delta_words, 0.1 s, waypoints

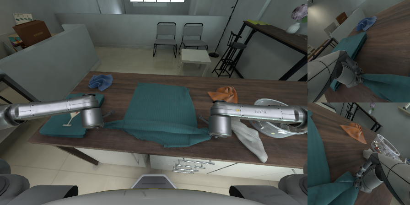R 344 574 264, 0 100 0, 86 0 51, 0, tips 16 37 134, 26 52 135, 5 50 135, -11 51 132. L -327 574 319, 0 100 0, 73 0 -68, 0, tips 17 -40 135, 26 -54 136, 7 -52 135, -11 -51 132. Base. Head 0 49. Camera 1443, 0 75 66, 100 0 0

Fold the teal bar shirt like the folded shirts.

R up 26 cw 1 open 1t505540480i492477488m500489494r500500500 L up 25 cw 1t506456477i492525487m498513493r500500500 B501500500 E504498
